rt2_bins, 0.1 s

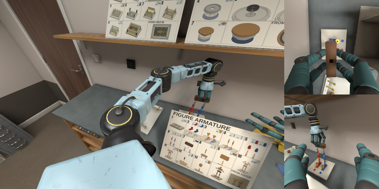R 643 164 337, 21 98 -8, 98 -21 0, 112, tips 19 -66 131, 19 66 131, -19 66 131, -19 -66 131. L 606 421 243, 11 -9 -99, -61 -79 0, 17, tips 18 15 130, 19 -18 131, -19 -17 131, -19 16 130. Base. Head 72 38. Camera 81 85 653, 23 75 -62, 95 -30 0

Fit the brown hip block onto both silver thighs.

0 128 128 128 128 128 128 0 128 128 128 128 128 128 128 128 128 128 128 128 127 127 128 129 128 128 250 128 128 128 128 128 128 128 128 128 128 128 128 128 128 128 128 128
